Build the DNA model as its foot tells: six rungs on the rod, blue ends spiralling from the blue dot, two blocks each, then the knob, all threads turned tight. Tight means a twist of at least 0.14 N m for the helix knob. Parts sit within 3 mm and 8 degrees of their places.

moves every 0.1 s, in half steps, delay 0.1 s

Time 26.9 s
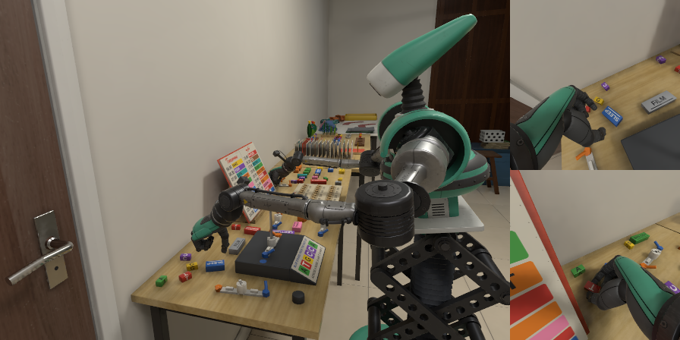C515 R512626645450585484470500595005t515532625i515562625m506544573r490541565l479539558e625589601 L465608456511595529594499467024t515481624i515426626m507457574r490460566l479461560e554556384

R528436504500496500500t502512497i502489497m500500497r500500497e529484515 L388514458485494506500
R544412496500490500500m500500497r500500497l500500498 L394514460487494507500
R556402480500486500500m500500497r500500497l500500498 L410512465488494506500
R561402461500482500500 L433510475492496504500
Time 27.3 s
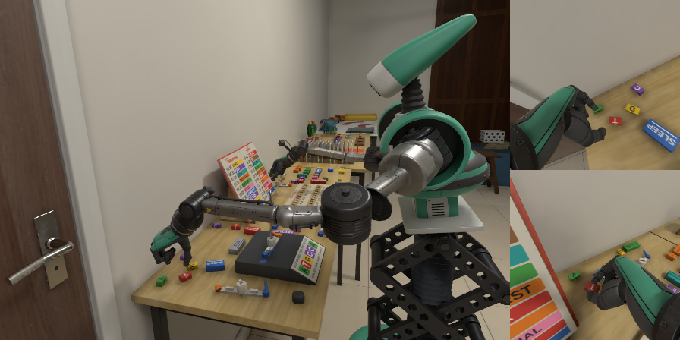C515 R520610645450585482466500594004t515533624i516562626m506544569r490540561l479539555e632585605 L440611447507598520596499470024t515481624i515426626m507457574r490460566l479461560e541562399

R549420434500480500500i501488496m500500497r500500497l500501498e565464518 L458506485495496503500
R528444403500478500500e545482505 L481502492
R510470383498478499500m500500497r500501497l500501498e525498497
R495488377498480499500e505508494 L498498499499500502500
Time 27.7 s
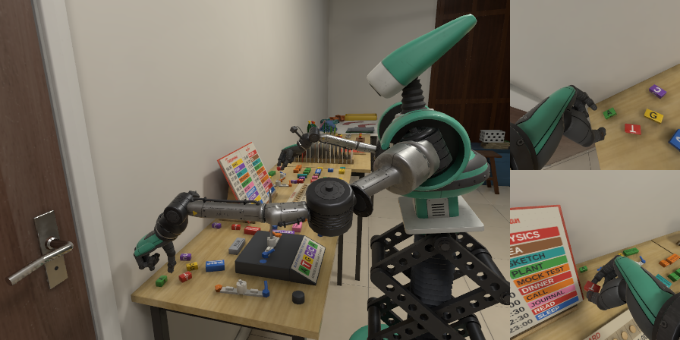C515 R529596628453585476453499588005t515533625i515561625m506544566r490540558l479540553e645577609 L433612444505598517596500472024t515481624i515426626m507457574r490460566l479461560e535562409

R486502375498480499500m500501497l500501498e491516493
R482506374497480500500r499501499e482520491
R482508374499480502500e474526487
R482508377500480500500e466530486
